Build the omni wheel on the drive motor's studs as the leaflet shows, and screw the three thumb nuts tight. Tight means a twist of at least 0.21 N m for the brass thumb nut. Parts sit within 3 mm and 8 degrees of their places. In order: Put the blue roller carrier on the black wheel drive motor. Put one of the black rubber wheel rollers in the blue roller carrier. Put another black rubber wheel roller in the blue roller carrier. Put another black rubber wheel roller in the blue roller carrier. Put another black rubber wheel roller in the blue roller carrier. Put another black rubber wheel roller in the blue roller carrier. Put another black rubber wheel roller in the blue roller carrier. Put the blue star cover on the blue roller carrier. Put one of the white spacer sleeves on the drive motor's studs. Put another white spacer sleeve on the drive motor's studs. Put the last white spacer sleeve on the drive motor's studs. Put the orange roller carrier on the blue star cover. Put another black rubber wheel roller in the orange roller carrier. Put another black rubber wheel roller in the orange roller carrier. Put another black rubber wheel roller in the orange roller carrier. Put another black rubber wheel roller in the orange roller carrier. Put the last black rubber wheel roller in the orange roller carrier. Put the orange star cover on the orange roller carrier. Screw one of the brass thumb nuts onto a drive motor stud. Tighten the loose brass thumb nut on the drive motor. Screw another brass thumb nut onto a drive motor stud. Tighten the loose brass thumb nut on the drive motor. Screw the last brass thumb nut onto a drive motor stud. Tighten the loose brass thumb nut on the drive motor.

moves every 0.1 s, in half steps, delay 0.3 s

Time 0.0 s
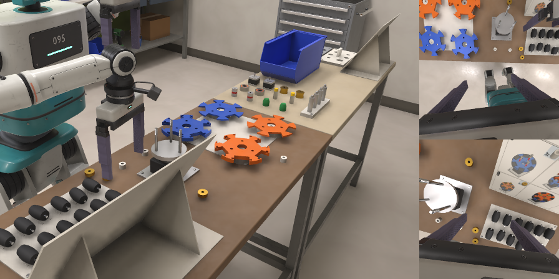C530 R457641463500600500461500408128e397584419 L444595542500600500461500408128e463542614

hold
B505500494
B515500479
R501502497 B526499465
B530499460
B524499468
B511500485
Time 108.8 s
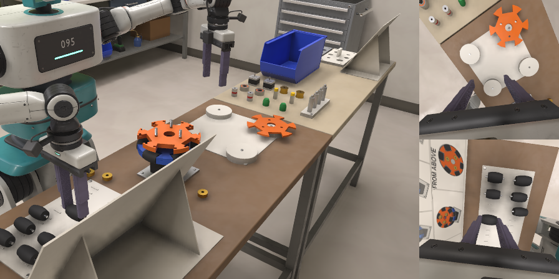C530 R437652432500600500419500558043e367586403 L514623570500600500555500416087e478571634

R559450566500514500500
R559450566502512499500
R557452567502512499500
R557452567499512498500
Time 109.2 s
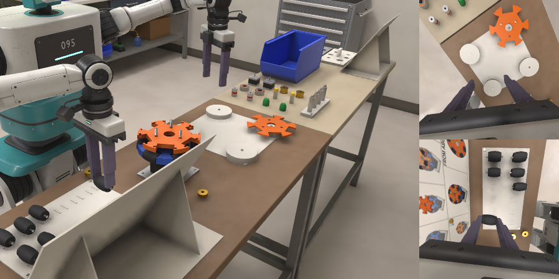C530 R450641447500600500425500566043e386581408 L514623570500600500555500416087e478570634

R560454568499512498500
R562458567500514500500
R563464569500514500500
R563466571501514497500
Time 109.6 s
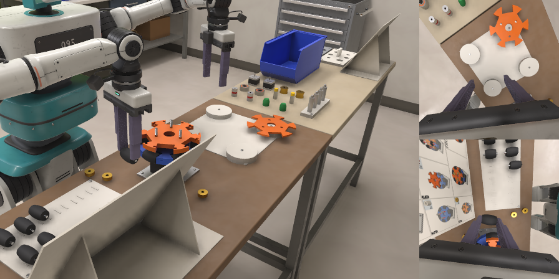C530 R463630462499600500432500573043e404574418 L514623570500600500555500416087e478570634

R564474572501514497500
R567482573499514498500
R568492575499514498500
R567504573500514496500
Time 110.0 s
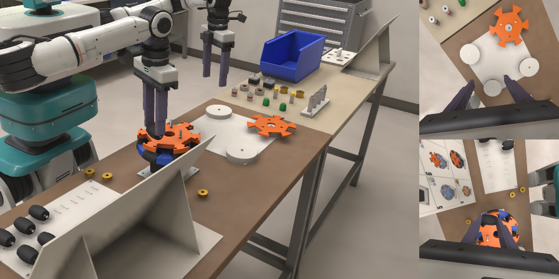C530 R477621478499600500441499580043e418569434 L514623570500600500555500416087e478570634

R562524567500514496500
R553540557499512498500
R536546537499506498500
R517540514
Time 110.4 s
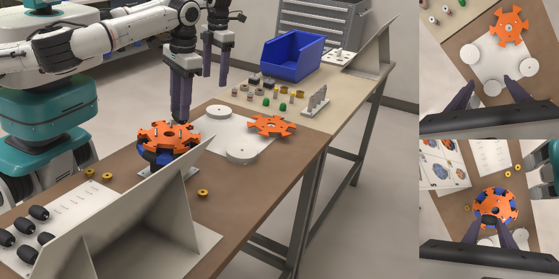C530 R491619494499600500450499587043e430567455 L514623570500600500555500416087e478570634

R506524499
hold
R500500500
hold
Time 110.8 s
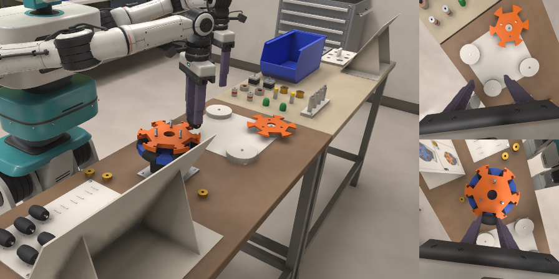C530 R499628503499600500455500589043e435571467 L514623570500600500555500416087e478571634

hold
hold
R500504500500502500500
R500510500
R500516500
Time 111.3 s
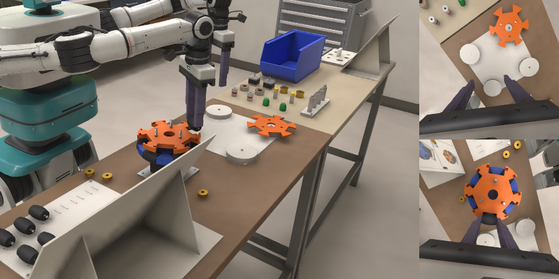C530 R499629503500600500455500589043e435572467 L514623570500600500555500416087e478571634

R500520500
R500520500
R500516500
hold
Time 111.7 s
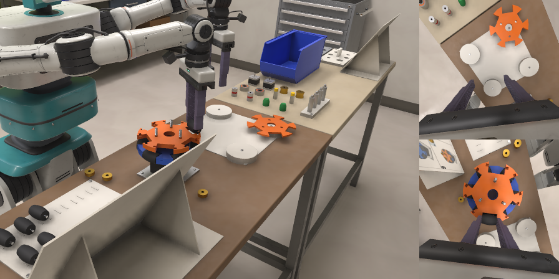C530 R499632503500600500455500590043e435573466 L514623570500600500555500416087e478571634

hold
hold
R500500500500500500512
hold
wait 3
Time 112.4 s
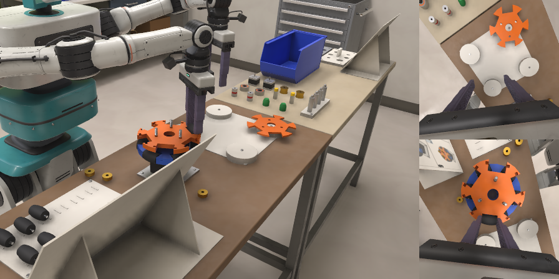C530 R499634503500600500456500590043e435575466 L514623570500600500555500416087e478571634

hold
R500498500
R499480498
R494462496500498500500
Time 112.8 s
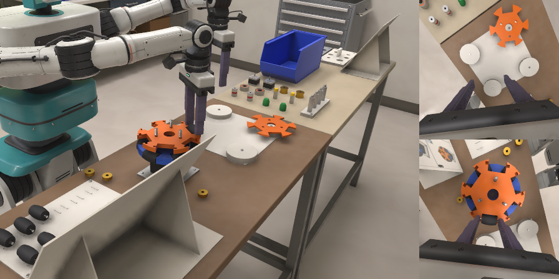C530 R499634503500600500456500590055e435575466 L514623570500600500555500416087e478571634

R476456484500496500500
R456460469500492500500
R441474454500490500500
R429490446501488502500
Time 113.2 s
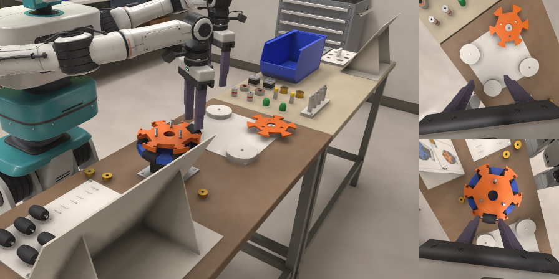C530 R498629502500600500454500589055e434572465 L514623570500600500555500416087e478571634

R421498443501486502500
R415504441501486502500e445498408
R413510440501486502500
R415516439499486503500
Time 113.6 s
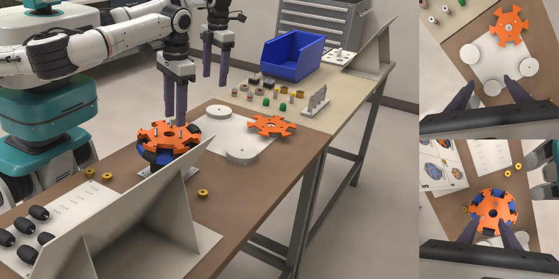C530 R484624492501600500447500585055e428569448 L514623570500600500555500416087e478571634

R415526441500484504500
R417534440502484504500
R418540442501486502500
R419542444499488503500
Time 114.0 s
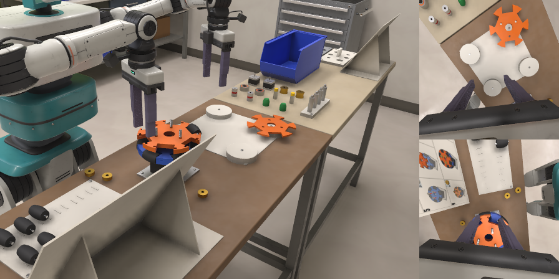C530 R466627479501600500438501578055e414570428 L514623570500600500555500416087e478571634

R421544443499486503500
R421542443499486503500
R421542443499486503500
R421542443501486502500
